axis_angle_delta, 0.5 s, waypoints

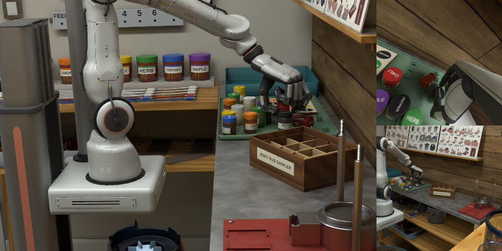R 556 150 58, 5 -2 -100, 97 -23 6, 19, tips 24 38 155, 24 94 157, 9 62 100, -14 58 89, -30 56 81. Base. Camera 410 -1591 509, -8 96 -26, 100 7 -4

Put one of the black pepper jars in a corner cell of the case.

position: 0.0 0.0 1.0; gripper: 0.4; thumb: 0.1 1.0 -0.3; index: 0.1 -0.9 -0.3; middle: 0.0 0.0 -0.3; ring: -0.1 0.0 -0.2; little: 0.0 0.1 -0.2
base: 0.0 0.0 0.0
